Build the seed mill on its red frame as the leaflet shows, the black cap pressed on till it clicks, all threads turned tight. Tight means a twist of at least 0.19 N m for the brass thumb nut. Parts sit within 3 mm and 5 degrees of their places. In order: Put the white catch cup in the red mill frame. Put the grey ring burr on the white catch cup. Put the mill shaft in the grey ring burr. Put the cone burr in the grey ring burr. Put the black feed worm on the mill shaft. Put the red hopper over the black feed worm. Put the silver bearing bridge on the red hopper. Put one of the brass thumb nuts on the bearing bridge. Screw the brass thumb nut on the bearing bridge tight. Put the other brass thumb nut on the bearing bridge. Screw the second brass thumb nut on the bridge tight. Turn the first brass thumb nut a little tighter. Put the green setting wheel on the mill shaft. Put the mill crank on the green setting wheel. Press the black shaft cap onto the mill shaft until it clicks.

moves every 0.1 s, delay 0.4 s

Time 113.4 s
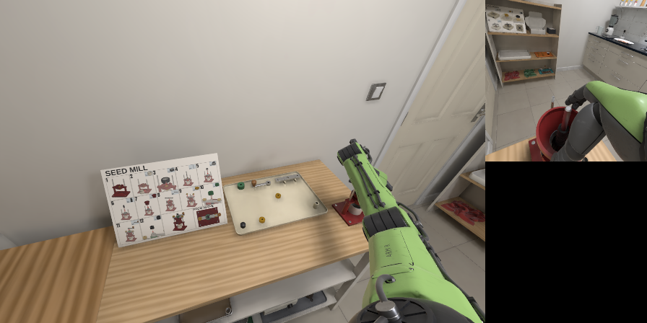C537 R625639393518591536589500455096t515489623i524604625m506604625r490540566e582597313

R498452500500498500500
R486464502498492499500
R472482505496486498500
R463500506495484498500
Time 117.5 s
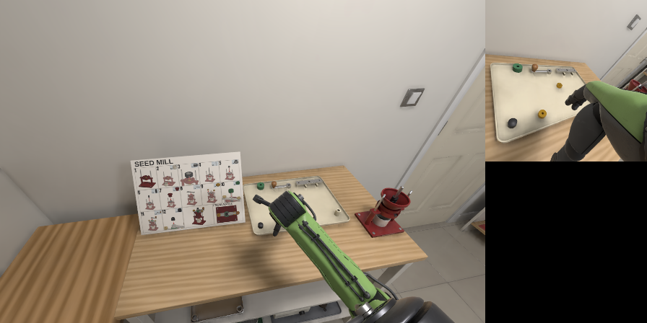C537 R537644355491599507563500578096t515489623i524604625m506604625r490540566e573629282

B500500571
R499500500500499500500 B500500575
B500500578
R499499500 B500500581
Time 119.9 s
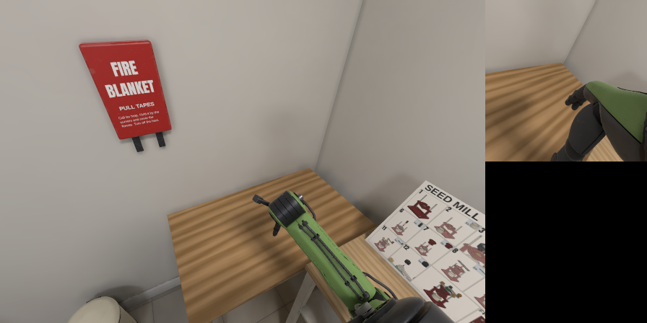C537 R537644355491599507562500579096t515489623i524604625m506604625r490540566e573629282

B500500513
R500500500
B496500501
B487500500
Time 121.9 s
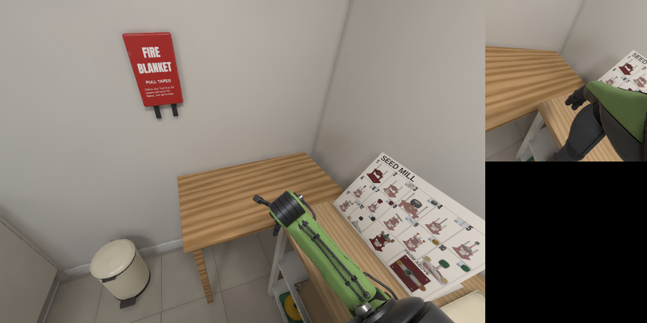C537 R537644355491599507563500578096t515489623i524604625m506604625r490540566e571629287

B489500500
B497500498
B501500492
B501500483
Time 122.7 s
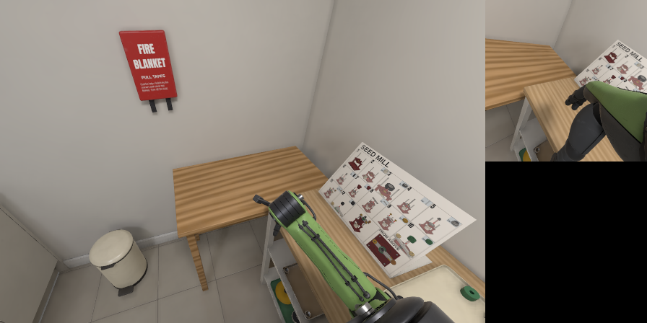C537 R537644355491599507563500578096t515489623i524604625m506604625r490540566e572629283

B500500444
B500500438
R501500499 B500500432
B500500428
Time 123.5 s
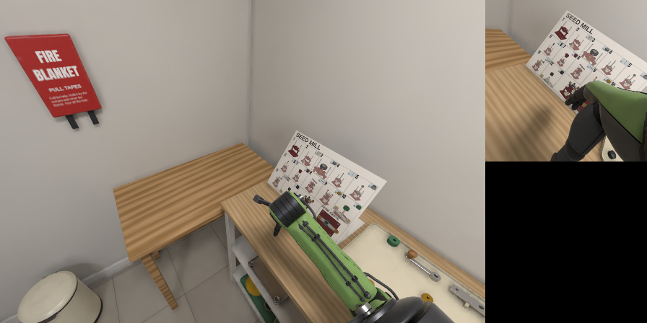C537 R538644355492599507563500578096t515489623i524604625m506604625r490540566e571629285

B500500417
B500500417
B500500419
B500500421
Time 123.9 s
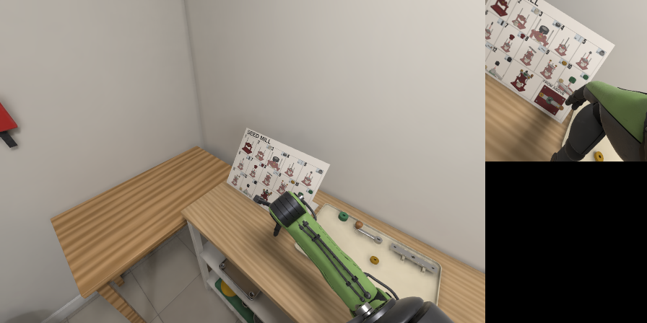C537 R538644355492599507563500578096t515489623i524604625m506604625r490540566e571629285

B500500424
B500500428
B500500433
B500500439
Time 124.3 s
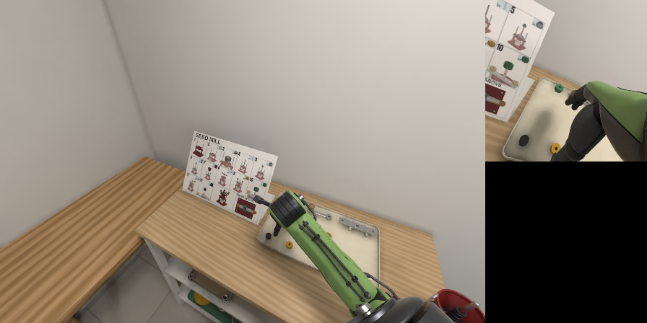C537 R537644355492599507563500578096t515489623i524604625m506604625r490540566e571629285

B500500445
B500500453
B500500460
B500500467
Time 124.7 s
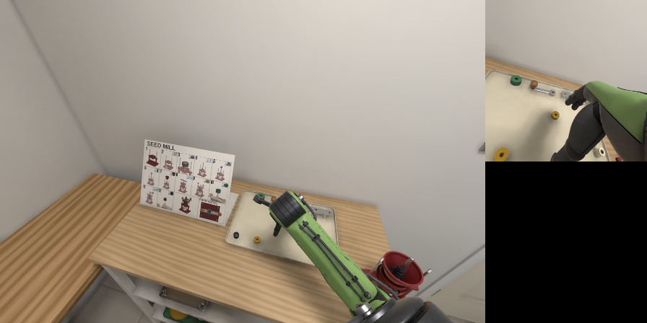C537 R537644355491599507563500578096t515489623i524604625m506604625r490540566e571629285

R499500500 B500500475
B500500484
R499500501
hold
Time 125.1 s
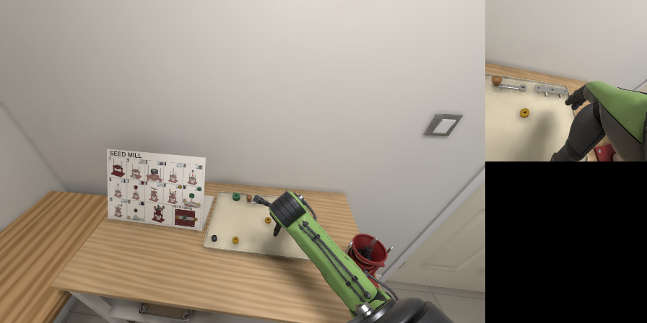C537 R537644355491599507563500578096t515489623i524604625m506604625r490540566e572629284

hold
hold
hold
R500505516499496498500t500505501i500497501m500497500
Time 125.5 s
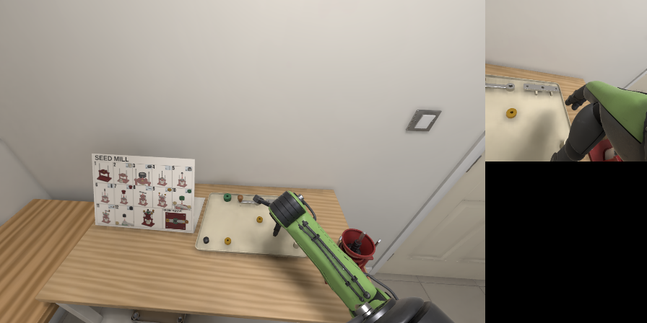C537 R537644355491599507563500578096t515489623i524604625m506604625r490540566e572629283

R501510533498492495500t500515501i500487501m500489500
R502513543497489494500t500515501i500486500m501488500
R503513546497488493500t500512500m501488500
R505514547497487493500t500511500i500491499m500488500
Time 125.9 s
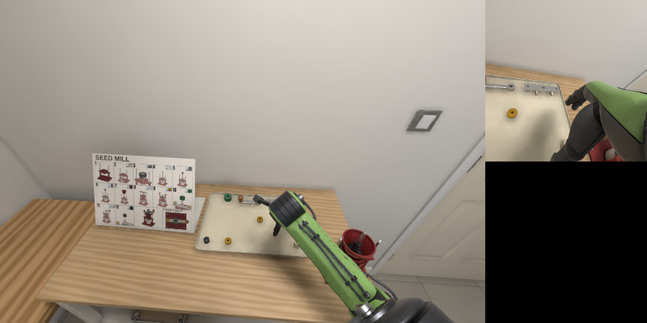C537 R537644356492599507562500578096t515489623i524604625m506604625r490540566e572629283

R506514547497486493500t500513500i500487500m500488500
R506513545498485492500t500513500i500487500m500488500
R507513542498486493500t500510500i500489500m500488500
R507513536498487493500t500503500i500499500m500498500r500500499
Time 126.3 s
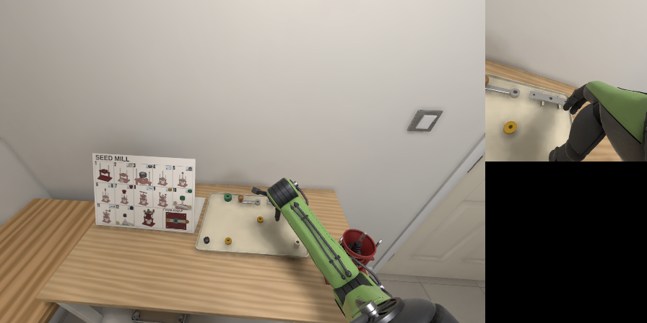C537 R539650374500600501548499588069t515506624i524589625m507590625r490540566e566628291

R506513530498488494500i500498500m500498500r500499500
R506513524499489495500t500501500i500498500m500498500r500499500
R506515519499491496500t500510498i499494499m500493498r500500498
R505517513500493497500t500502500i500499500m500499500r500501500
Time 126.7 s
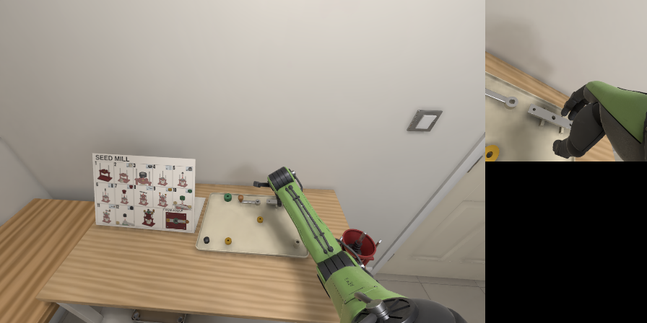C537 R542656392511599497529499596041t515519625i524575625m506575625r490540566e559624302

R504516507500496498500t500509498i500496499m500496499r500501499
R503509502500498499500t500496501i501501501m500501501r500500501
hold
Rt500495501i500502501
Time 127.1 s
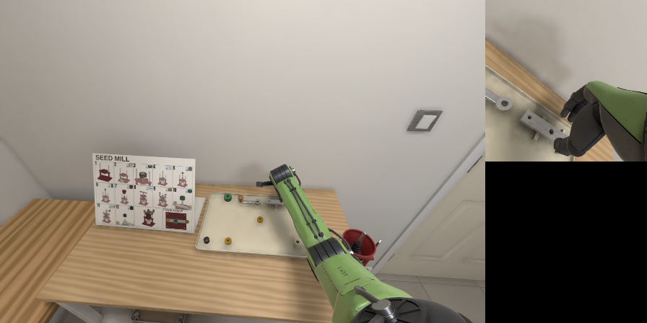C537 R544662402519598497515501599033t515524624i523571625m506571624r490540565e554620308

R500500500
hold
R500501500
R501507500
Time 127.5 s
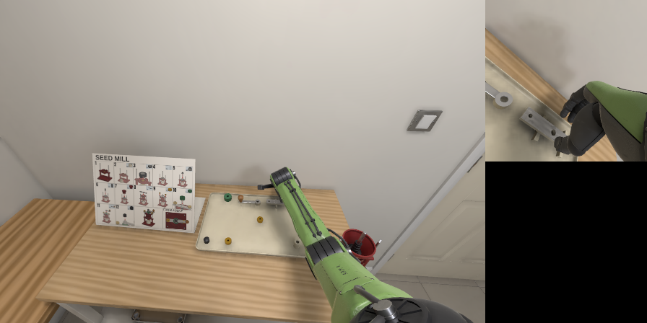C537 R545666403520598497512500599035t515522624i524572626m506572625r490540566e553620309

R502514499500499500500
R502516499
R503516500501499500500
R502512500501499500500
R501509500500499500500
R500504500
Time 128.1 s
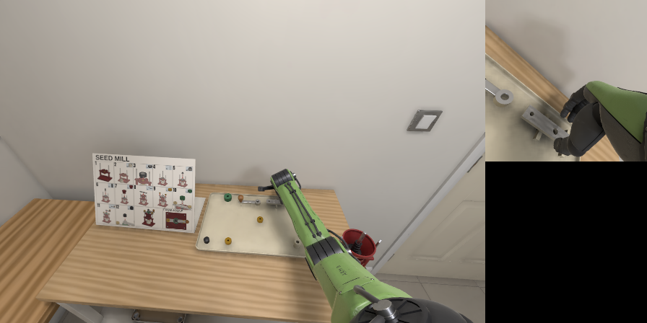C537 R545669403520598497511500599036t515521624i524572626m506572625r490540566e552620309

R500501500
hold
hold
Rt500505500i500495500m500496500
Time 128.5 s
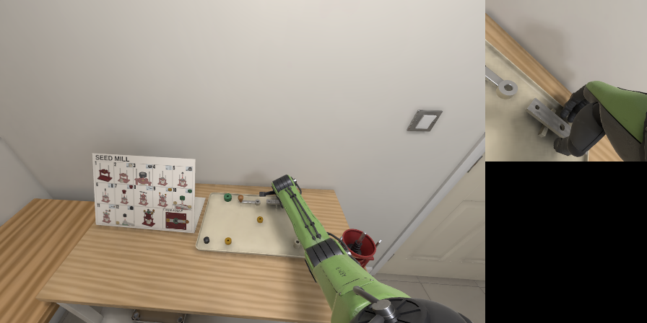C537 R546674403520598498510500600036t515521624i524572626m506572625r490540566e552620308

Rt500506500i500494500m500495500
Ri500494500m500495500
Rt500505500i500494500m500495500
Rt500504500i500494500m500495500
Rt500504500i500494500m500495500
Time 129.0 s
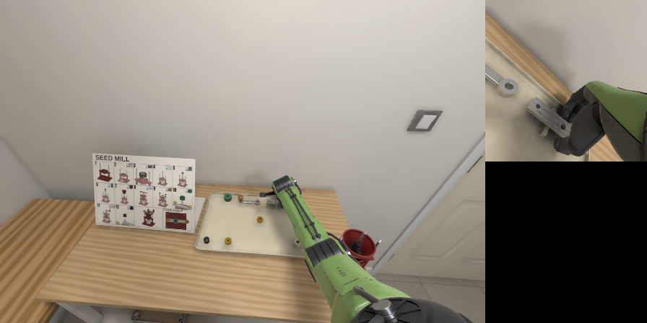C537 R547675403520598498510500600032t515524624i524570626m506570625r490540566e552620308

Rt500503499i500497499m500499499
Rt501511497i499495498m500496498r500500498
Rt502519494i498492497m499493497r500500497
Rt502521493i498490497m499492497
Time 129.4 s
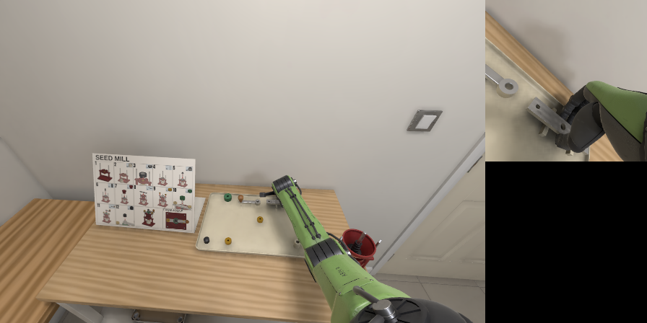C537 R547675403520598498510500600022t515528625i524564626m506565626r490540566e552620308

R499498500i498489497m499491497r500500497
R499490500500501500500r500500497
R498480500500502500500i499488496
R493473500m500491496r500501497
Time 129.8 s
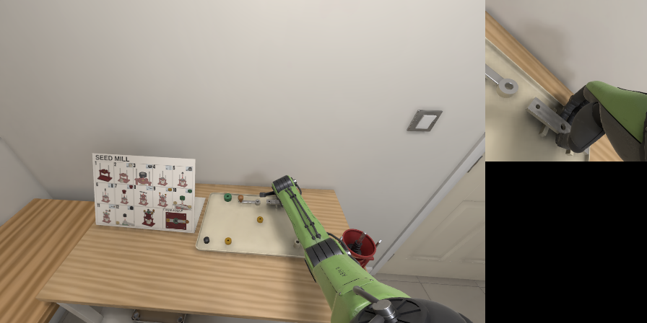C537 R547675403520598498510500600019t515529624i523563626m506564625r490540563e552620308

R484468499
R472466497499496500500
R463466495498492500500r500501498
R458467493498490500500
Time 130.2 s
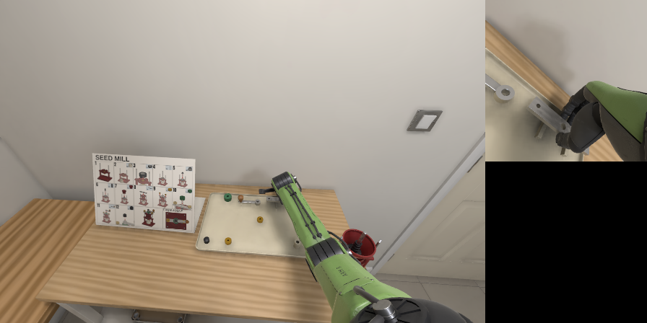C537 R546669403520598498512500599019t515530624i524563626m506564625r490540560e553620308

R458467491499490501500
R459468489499489501500r500501498
R460466488500489500500
R462465486500488500500
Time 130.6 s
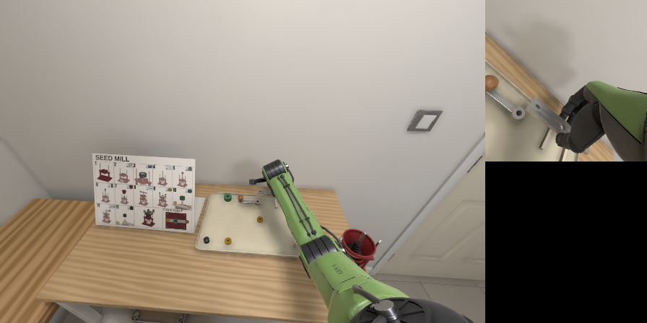C537 R533655402519598498504501600019t515529624i524563626m506564625r490542558e549620310

R463465484500488500500
R465464482500488500500
R468465480500489500500
R472467480500489500500
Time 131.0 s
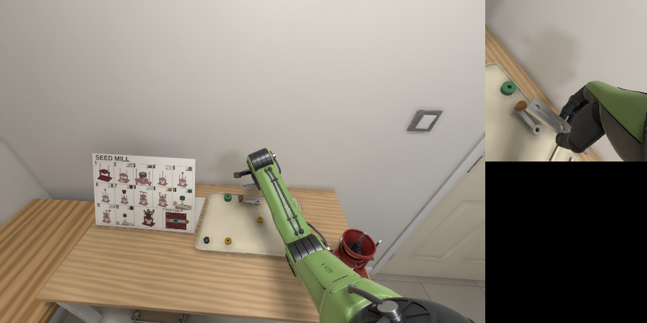C537 R516641397519598501487502599019t515529624i524563626m506564625r490543555e541620311

R475470480500490500500
R479473482501491500500
R484479485501493500500
R491488491500496500500
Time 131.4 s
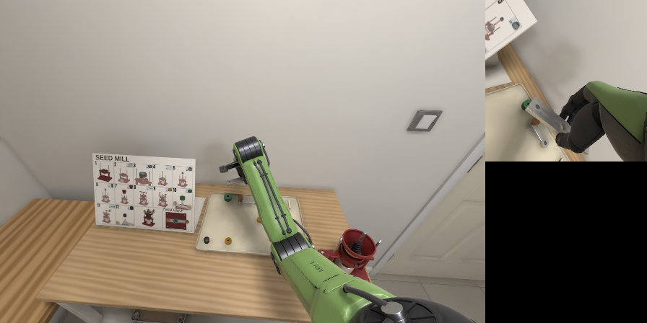C537 R502625389519598505470501595019t515529624i524563626m506563625r490543555e532619312

hold
hold
hold
hold
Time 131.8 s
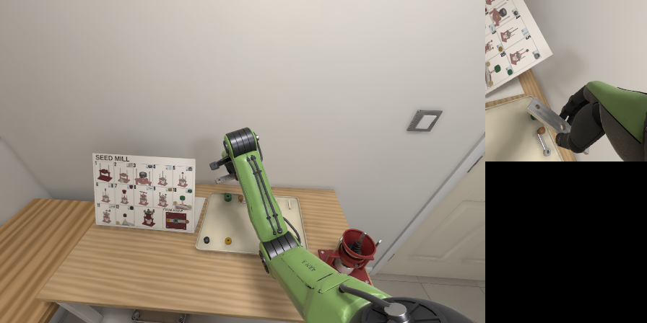C537 R494615382518598509459499591019t515529624i524563626m506563625r490543555e525618312

hold
B498500496
B490500484
B480501468
R503497497 B470501452
